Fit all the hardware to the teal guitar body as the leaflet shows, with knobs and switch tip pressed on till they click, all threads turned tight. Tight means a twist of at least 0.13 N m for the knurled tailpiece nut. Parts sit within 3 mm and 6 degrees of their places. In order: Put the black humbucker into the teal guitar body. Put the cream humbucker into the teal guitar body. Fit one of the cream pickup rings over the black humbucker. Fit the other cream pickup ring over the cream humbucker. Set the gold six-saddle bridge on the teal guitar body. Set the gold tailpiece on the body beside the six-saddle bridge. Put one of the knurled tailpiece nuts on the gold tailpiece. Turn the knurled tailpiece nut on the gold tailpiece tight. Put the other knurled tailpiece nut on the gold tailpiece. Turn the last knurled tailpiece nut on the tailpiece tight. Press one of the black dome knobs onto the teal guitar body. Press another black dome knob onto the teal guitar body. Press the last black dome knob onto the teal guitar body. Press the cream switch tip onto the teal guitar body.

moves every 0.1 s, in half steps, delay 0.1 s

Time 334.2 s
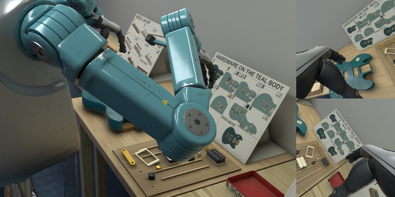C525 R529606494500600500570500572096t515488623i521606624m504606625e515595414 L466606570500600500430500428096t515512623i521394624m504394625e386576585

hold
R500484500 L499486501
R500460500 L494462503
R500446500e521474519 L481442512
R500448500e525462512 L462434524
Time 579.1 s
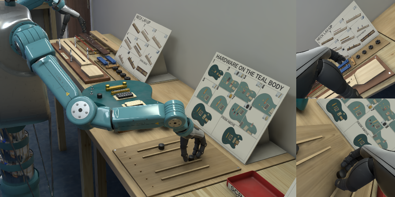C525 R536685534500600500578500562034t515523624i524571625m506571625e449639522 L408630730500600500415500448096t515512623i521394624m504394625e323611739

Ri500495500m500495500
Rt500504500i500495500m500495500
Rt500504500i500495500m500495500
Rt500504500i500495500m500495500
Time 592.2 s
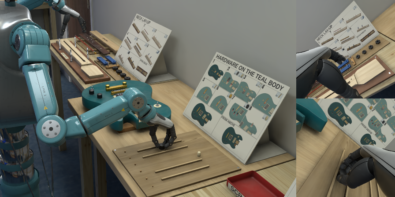C525 R511685553500600500596500528014t516534624i523562625m506562625e424654520 L408630730500600500415500448096t515512623i521394624m504394625e323611739

R496436506500496500500
R491418517500490500500
R480416535500484500500t501513496i499493498
R466428558500482500500t501515495i499493497m500493497
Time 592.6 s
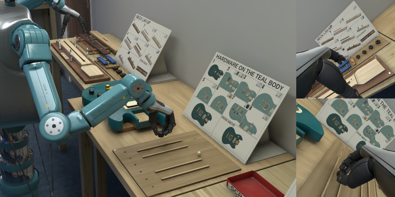C525 R509668557500600500594500534014t516532624i524561625m506562625e429650517 L408630730500600500415500448096t515512623i521394624m504394625e323611739

R455448577500482500500t501517494i499492497m500492496
R450466588502482500500t501519494i498491497m500491496e523504521
R446482590502482502500e520510527
R444492592502482502500
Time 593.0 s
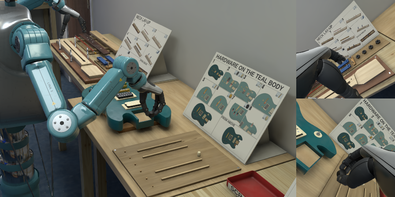C525 R499660575500600500589500546013t516533624i523561625m506562625e434650520 L408630730500600500415500448096t515512623i521394624m504394625e323611739

R444496592500482500500
R442500590500482500500
R440500590502482500500
R438500590502482502500
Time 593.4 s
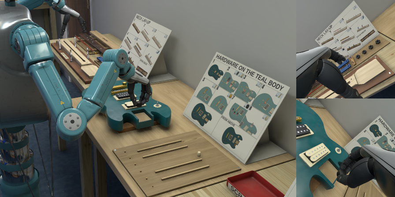C525 R487660595501600500582499557014t516533624i523561625m506562625e439652528 L408630730500600500415500448096t515512623i521394624m504394625e323611739

R438500588502482502500
R436500586502482500500
R433500585500482500500
R433498585500482500500
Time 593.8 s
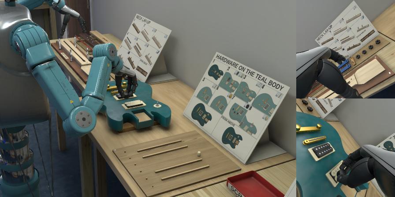C525 R474660614500600500574499568014t516533624i523561625m506562625e443656541 L408630730500600500415500448096t515512623i521394624m504394625e323611739

R431500583502482500500
R429500583502482500500
R427500581500482500500
R427500579500482502500
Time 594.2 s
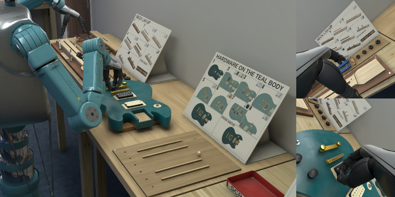C525 R459660632501600501564499577014t516533624i523561625m506562625e444659558 L408630730500600500415500448096t515512623i521394624m504394625e323611739

R427500579502484502500
R427500579502482500500
R431504573500482500500e500494564
R436512564500484500500e517482547
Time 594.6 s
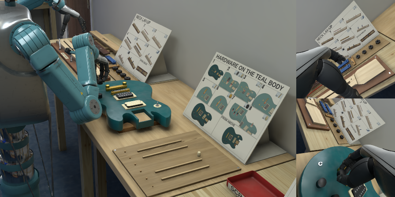C525 R444660649501600501554499584014t516533624i523561625m506562625e443660574 L408630730500600500415500448096t515512623i521394624m504394625e323611739

R453522547502490500500e516484523
R476532526502494502500
R491530509
R498518500t501515495i499492497m500493497
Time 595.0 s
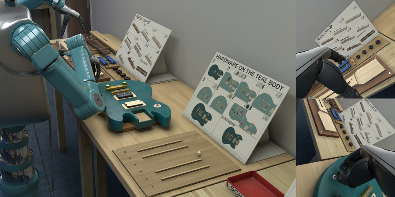C525 R438666656500600501549499587014t516533624i523561625m506562625e444658576 L408630730500600500415500448096t515512623i521394624m504394625e323611739

Rt500512496i500493498m500494498
hold
Ri499494498
R500504500m500494497
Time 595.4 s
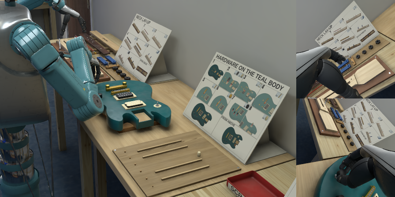C525 R438667656500600501549499587014t515533624i524561625m506562625e444659575 L408630730500600500415500448096t515512623i521394624m504394625e323611739

R498510500
R498510498498498498500
R500506498
R500502500500500500500
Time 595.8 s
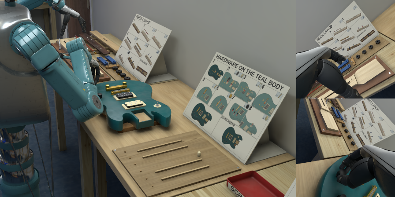C525 R437668655501600500548499587014t515533624i524561625m506562625e444659575 L408630730500600500415500448096t515512623i521394624m504394625e323611739

hold
hold
R500506500t502519493i498491497m499491496
R500514500t502522492i498489497m499489496
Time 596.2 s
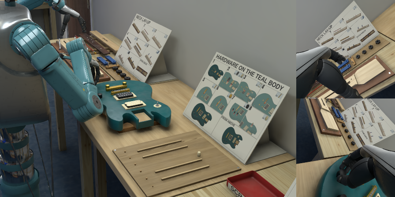C525 R437669655500600501549499587014t515533624i524561625m506562625e443659574 L408630730500600500415500448096t515512623i521394624m504394625e323611739

R500518500t502523491i498488496m499489495
R500518500t502522492
R500518500t502524491m500488495
R500522500t503527489i497487495m500487495
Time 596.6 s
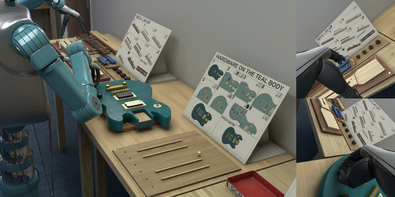C525 R438671656501600502549498587012t515533624i524560625m505561624e443660573 L408630730500600500415500448096t515512623i521394624m504394625e323611739

R500522498t503530487i497486495m500486494
R500518498t504532485i497485494
R500510498
R500502500t503531486
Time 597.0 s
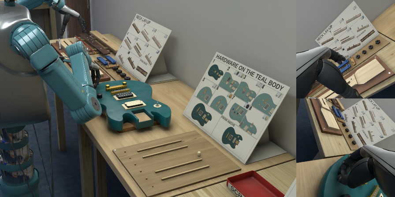C525 R437671655501600502549498587012t516534624i523560625m506561624e443660572 L408630730500600500415500448096t515512623i521394624m504394625e323611739

R500496500
R500490500
R500490500t503529488i498486495
Rt503530487i498485494
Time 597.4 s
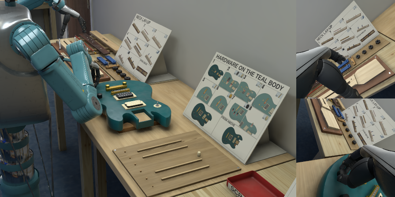C525 R437671655500600500549499587013t515534624i523560625m506562625e443660573 L408630730500600500415500448096t515512623i521394624m504394625e323611739

Rt504531486i497484494m499485493
hold
Rt503524490i498488495m499488494
Rt501508498i500495499m500496499
Rt500499500i501500500m501501500
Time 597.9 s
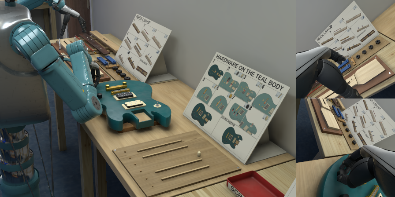C525 R437671655500600501549499587013t516534624i523561625m505562625e443660573 L408630730500600500415500448096t515512623i521394624m504394625e323611739

Rt500499500i500501500m501502500
Rt500499499i500502499m501502499
Rt500499500i500503500m500502500
Rt500495500i500506500m500505500
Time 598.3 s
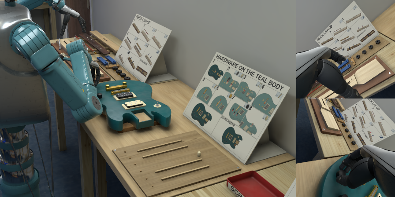C525 R437670656500600501549499587018t516530624i525562625m506564625e443659574 L408630730500600500415500448096t515512623i521394624m504394625e323611739

Rt499493500i500506500m500506500
Rt500495500i499504500m500503500
Rt500498500m500501500
hold
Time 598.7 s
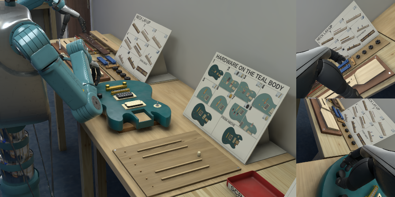C525 R437670655500600501549499587029t515525624i524569625m506569625e443659574 L408630730500600500415500448096t515512623i521394624m504394625e323611739

R500500500
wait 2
R502474498
R507450491e531476520
R530450470500504500500e552466493
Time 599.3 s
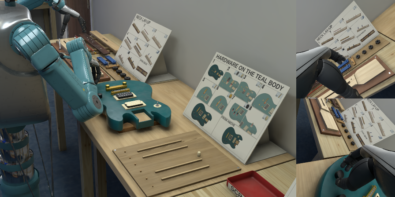C525 R438666655500600501549499587029t515525624i524569625m506569625e443659575 L408630730500600500415500448096t515512623i521394624m504394625e323611739

R554466444e549472453
R569482427500504500500e535480422
R575494423498504500500e524482404
R577500421498506500500
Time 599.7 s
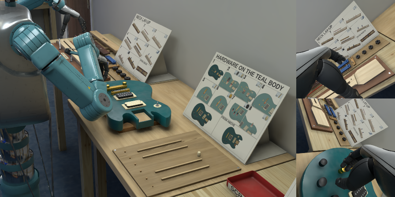C525 R451660641500600501552499586029t515525624i524569625m506569625e454652561 L408630730500600500415500448096t515512623i521394624m504394625e323611739

R577500421500506500500
R577500421500506500500
R577500421
R577500421498504500500e488468409
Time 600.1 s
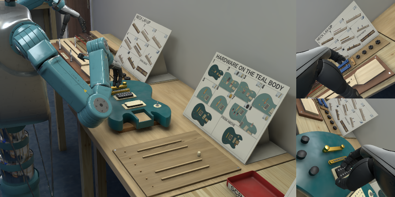C525 R467660623500600501555499584029t515525624i524569625m506569625e454646538 L408630730500600500415500448096t515512623i521394624m504394625e323611739

R577500421500506500500e482468417
R577502423500506500500e483460421
R577500421498506500500e483454427
R577500421
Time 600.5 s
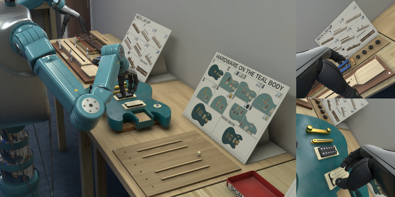C525 R483660606500600500558500582029t515525624i524569625m506569625e450637521 L408630730500600500415500448096t515512623i521394624m504394625e323611739

R577500421500504500500
R577500421500506498500
R577500421500506498500
R577502421500506500500
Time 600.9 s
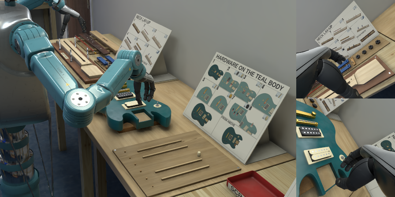C525 R499660589500600501561499580029t515525624i524569625m506569625e446628511 L408630730500600500415500448096t515512623i521394624m504394625e323611739

R577502421498506500500e495484484
R577500421498506500500
R575500423
R577498423500504498500
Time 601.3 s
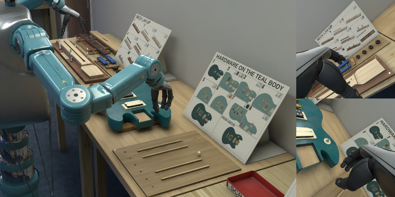C525 R515660571500600501563500577029t515525624i524569625m506569625e446625508 L408630730500600500415500448096t515512623i521394624m504394625e323611739

R577500421500506498500
R577500421498506500500
R575504421498506500500
R575514423498506498500
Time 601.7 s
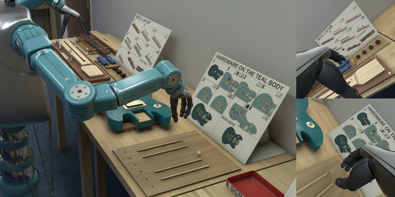C525 R531660554500600501566500575029t515525624i524569625m506569625e451623512 L408630730500600500415500448096t515512623i521394624m504394625e323611739

R569528427498506498500
R553548446498504500500
R536562464498504500500
R519562481
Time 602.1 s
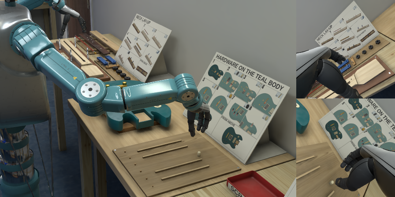C525 R543669541499600501569500573029t515525624i524569625m506569625e458625520 L408630730500600500415500448096t515512623i521394624m504394625e323611739

R508550493
R502530500
hold
hold
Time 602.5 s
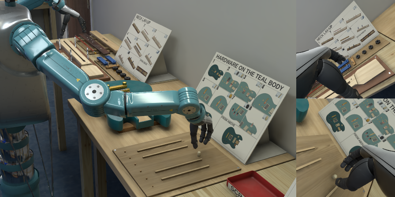C525 R544676540500600500569500572029t515525624i524569625m506569625e458627522 L408630730500600500415500448096t515512623i521394624m504394625e323611739

hold
R500520502t500503500i500498500m500498500
R500540504t500505499
R500546502t500502500
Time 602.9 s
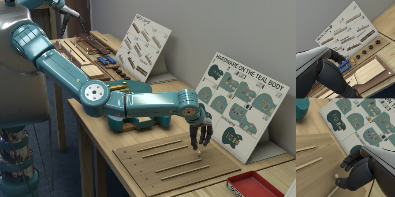C525 R543680541500600500569500572026t515527624i524567625m506568625e459628524 L408630730500600500415500448096t515512623i521394624m504394625e323611739

R500538500t500504499i500497499m500498499
R500522500t500499500i500499500m500499500
hold
hold
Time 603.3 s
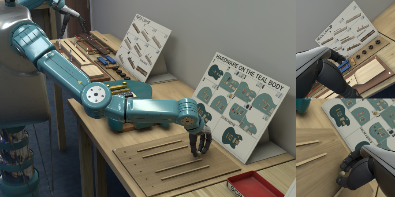C525 R544685541500600500569500572024t515528624i524566625m506566625e459630525 L408630730500600500415500448096t515512623i521394624m504394625e323611739

Rt500501500i500498500m500498500
Rt500503500i500495500m500495500
Ri500495500
Rt500503500i500495500m500495500
Rt500503501i500495500m500495500
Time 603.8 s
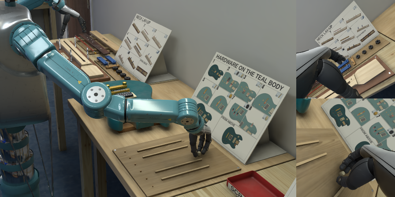C525 R544685541500600500569500572016t516530624i524561626m506561625e459630525 L408630730500600500415500448096t515512623i521394624m504394625e323611739

Ri500495500m500495500
Rt500504500i500494500m500495500
Rt500505500i500494500m500495500
Rt499506500i500494500m500495500
